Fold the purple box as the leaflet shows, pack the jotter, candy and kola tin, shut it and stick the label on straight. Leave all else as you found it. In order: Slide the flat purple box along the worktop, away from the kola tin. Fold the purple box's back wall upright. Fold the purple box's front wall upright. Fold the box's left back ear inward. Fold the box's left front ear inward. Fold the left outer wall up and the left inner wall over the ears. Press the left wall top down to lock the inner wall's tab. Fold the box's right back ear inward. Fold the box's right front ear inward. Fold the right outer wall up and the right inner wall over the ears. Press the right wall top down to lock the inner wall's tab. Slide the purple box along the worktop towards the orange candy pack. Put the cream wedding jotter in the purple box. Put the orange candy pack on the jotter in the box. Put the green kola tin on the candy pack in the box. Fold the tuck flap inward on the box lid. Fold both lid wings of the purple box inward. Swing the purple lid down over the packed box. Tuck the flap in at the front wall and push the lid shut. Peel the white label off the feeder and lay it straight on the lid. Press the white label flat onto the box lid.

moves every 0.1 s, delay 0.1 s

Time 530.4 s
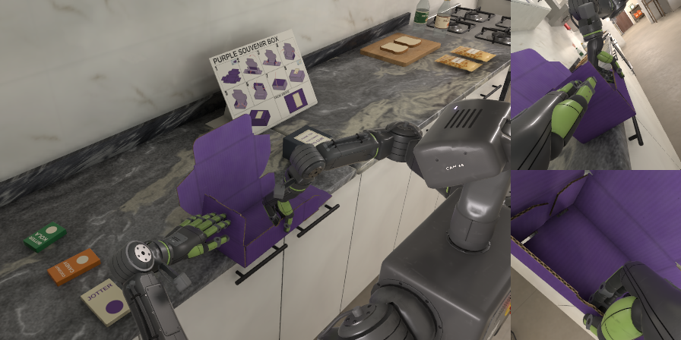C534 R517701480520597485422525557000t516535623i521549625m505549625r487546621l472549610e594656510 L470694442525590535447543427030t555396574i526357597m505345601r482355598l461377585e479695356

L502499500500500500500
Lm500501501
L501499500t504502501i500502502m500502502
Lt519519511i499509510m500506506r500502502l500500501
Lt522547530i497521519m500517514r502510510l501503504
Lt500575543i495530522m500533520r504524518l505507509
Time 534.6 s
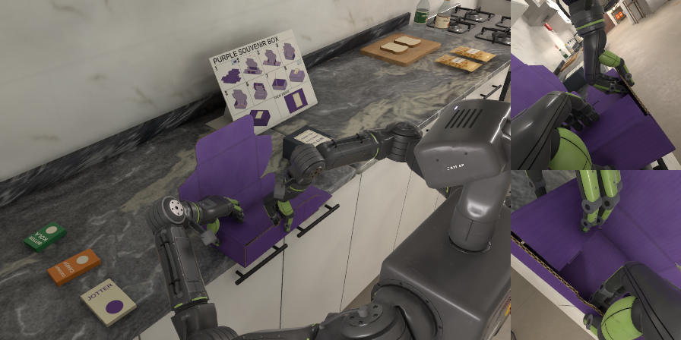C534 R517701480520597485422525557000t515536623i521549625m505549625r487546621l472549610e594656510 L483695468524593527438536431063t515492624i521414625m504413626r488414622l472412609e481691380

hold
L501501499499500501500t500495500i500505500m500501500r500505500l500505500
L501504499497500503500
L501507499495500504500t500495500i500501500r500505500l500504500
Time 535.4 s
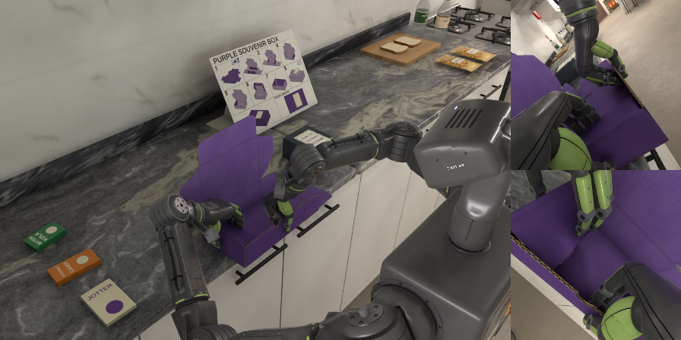C534 R517701480520597485422525557000t515536623i521549625m505549625r487546621l472549610e594656510 L483699468517596520435527428056t515487624i521416625m504414626r488420622l472420609e480690380

L501504499497500502500t500494500i500505500m500503500r500501500l500501500
L501502499t500495500i500505500m500504500l500502500
Li500505500l500503500
L501501500t500496500i500505500m500503500r500501500l500503500
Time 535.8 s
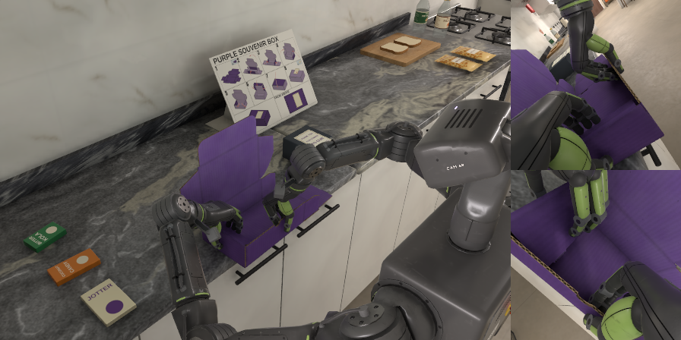C534 R517701480520597485422525557000t515535623i521549625m505549625r487546621l472549610e594656510 L483700467515597517435523428046t515480624i521420625m504418625r488421622l472421609e480689381

Li500505500m500503500l500503500
L501500500t500496500i500505500
Lt500495499i500505500m500503500r500501500l500502500
Li500505499l500502500
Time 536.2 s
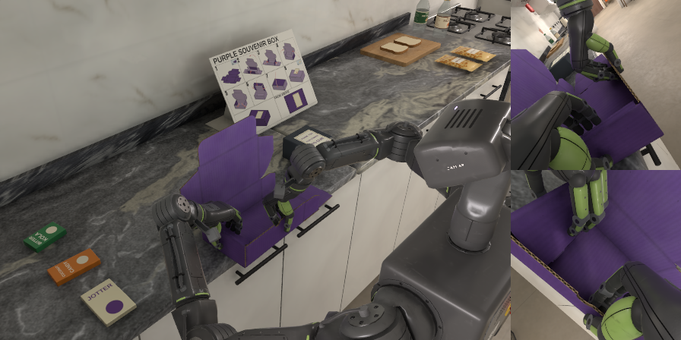C534 R517701480520597485422525557000t515535623i521549625m505549625r487546621l472549610e594656510 L482701467515597517435522428042t515479624i521422626m504421625r488422622l472424609e480689381

Lt500495499i500505499
Lt500497500r500501500
Lt500498500i500503500
L501500499499500501500t501491499i500506500m500502500r500502500
L500502499498500503500t501489498i500507499
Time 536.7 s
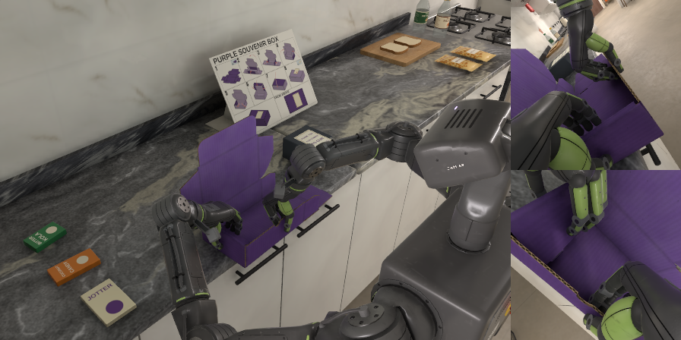C534 R517701480520597485422525557000t515536623i521549625m505549625r487546621l472549610e594656510 L482701467515597517435522428041t515479624i521423625m504422625r488423622l472426609e480689381

L499504498497500503500t501488498i500508499m500503499r500502500l500501500
L500504498497500503500t500489498i500509499m500504499r500502500l500502500
L500504498497500503500t501489498i500509499m500504499r500502499
L500503499t501490498i500509499m500504500r500502499l501502500
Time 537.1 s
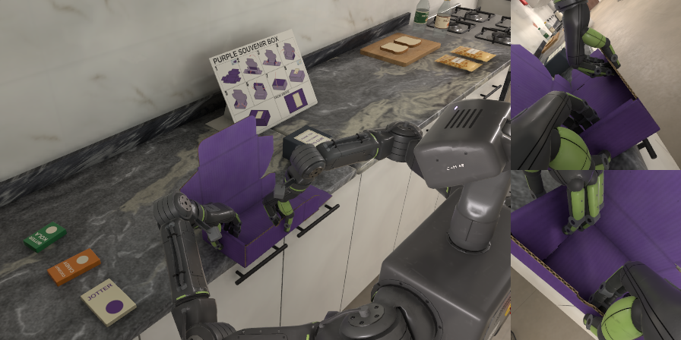C534 R517701480520597485422525557000t515535623i521549625m505549625r487546621l472549610e594656510 L482702466511599513434517427032t515473623i521426625m504425625r488425622l472427609e480688381

L500502499t501489497i499509498m500504499r500502500l501503500
L500501498499500500500t501488497i499509498m500504500
Lt501488497i499509498m500503500l500503500
L500499499t501489497i500510498m500503500r500502500
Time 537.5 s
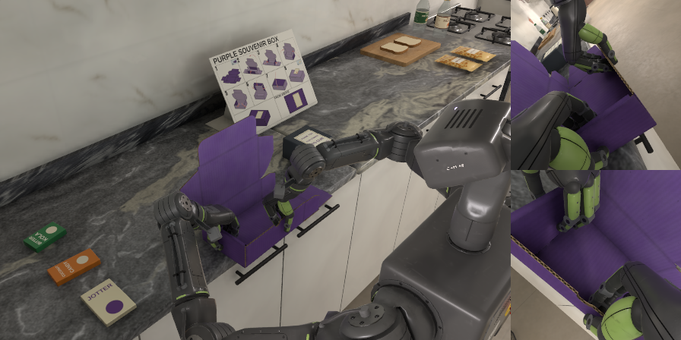C534 R517702480520597485422525557000t515535623i521549625m505549625r487546621l472549610e594656510 L481703465509599511434514426021t515467622i521431625m504430624r488428621l473430609e479688380

L500499499t501487496i500511497m500504499r500503500l500502500
L500499498t501486496i500513497m500505499l500502500
L500498498t502486496r500503499
Rt499523491m500497499 L500498498t502485495i500514496m501506498r500503499
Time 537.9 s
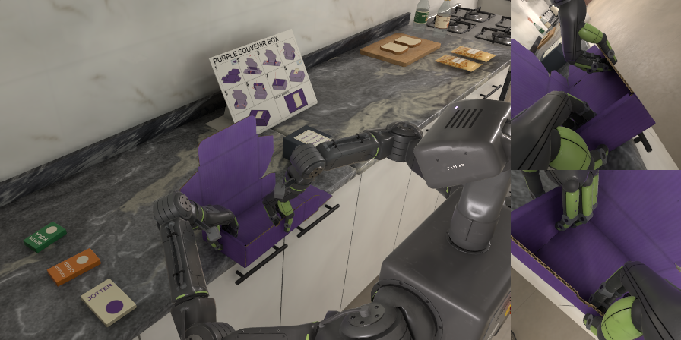C534 R517702480520597485422525557000t515535623i521549625m505549625r487546621l472549610e594656510 L481703465510599510434514426019t515466622i521432625m504431624r488430622l473432609e479688380

Lt502483494i499516496m501507498l500502500
L500498499t502482494m500508498
Lt502481493i499517495
L499498499500500501500t502479492i500518494m500509497
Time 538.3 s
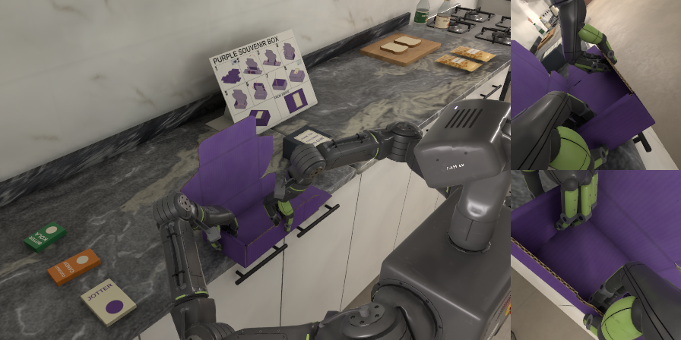C534 R517702480520597485422525557000t515535623i521549625m504549625r487546621l472549610e594656510 L481703465510599510434514426018t516465622i521432625m504431625r488431621l472434610e479688380

Li500519494r500502500l500502499
hold
hold
hold
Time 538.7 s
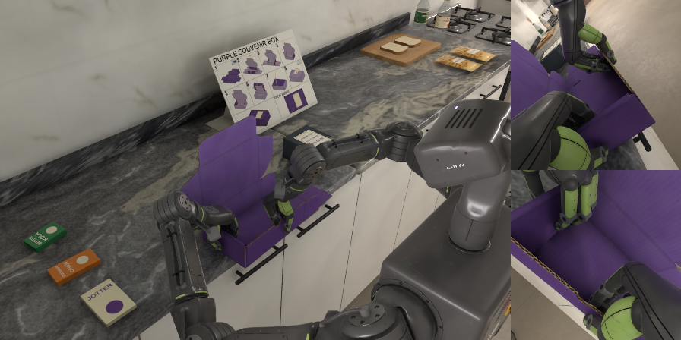C534 R517702480520597485422525557000t515535623i521549625m504549625r487546621l472549610e594656510 L481703465509599510434514427017t516465623i521433625m504432625r488432621l472435609e479688380

hold
hold
hold
hold
Lt501479492m500509497r500503499l501501500
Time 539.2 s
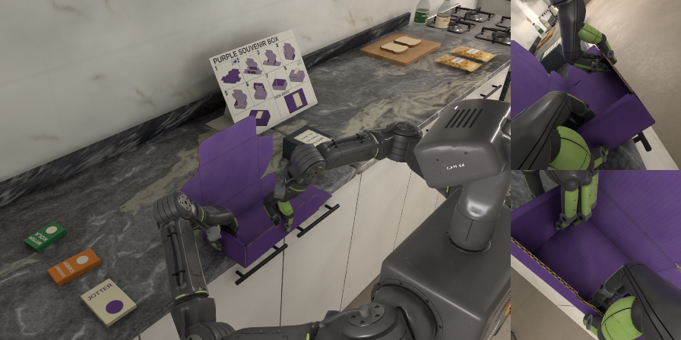C534 R517702480520597485422525557000t515535623i521549625m504549625r487546621l472549610e594656510 L481703465509599510434514427017t516465623i522433625m504432625r488432621l472435609e479688380

hold
hold
L500498499
Lt501479492i499518494m501509497r500501500
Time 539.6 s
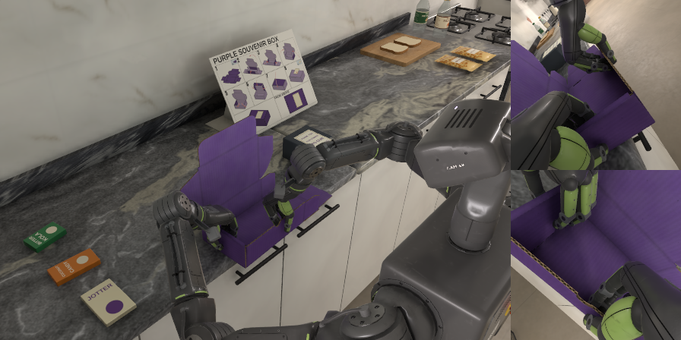C534 R517702480520597485422525557000t515535623i521549625m504549625r487546621l472549610e594656510 L480703465509599510434514426015t516464623i521434625m504434624r488434621l473435609e479688380

hold
hold
Lt501479491r500502500
hold
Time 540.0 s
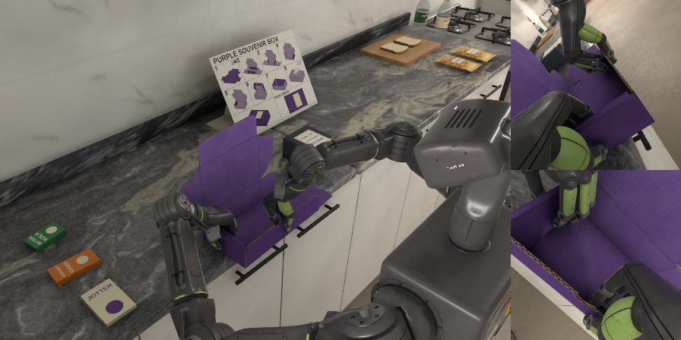C534 R517702480520597485422525557000t515535623i521549625m504549625r487546621l472549610e594656510 L480703464509599510434514426011t516463623i521437625m505437624r488434621l473436609e479688380

L501498500
Lt501482493i499513496r500501500
Lt500493497i500505498m500502499
Lt500501500i500499500m500499500r500499500l500499500
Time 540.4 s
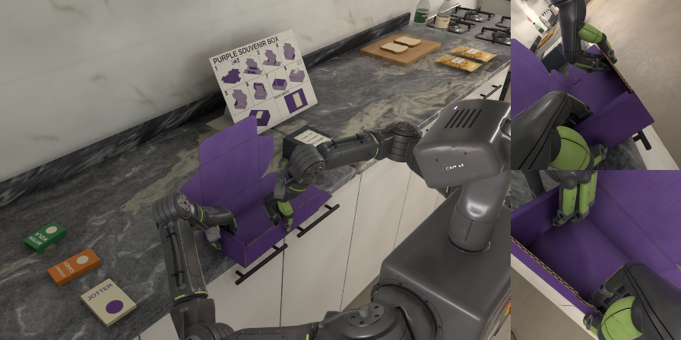C534 R517702480520597485422525557000t515535623i521549625m504549625r487545621l472549610e594656510 L480703464509599510434514426010t516463623i521438625m505437624r488436621l473436609e479688380

Lt500503500i500497500m500497500r500496500l500497500
Lt500504500i500495500m500495500r500494500l500495500
Lt500510501i500493501m500493501l500493500
Lt500510501i500495500m500496501
Li500497500r500498501l500496500
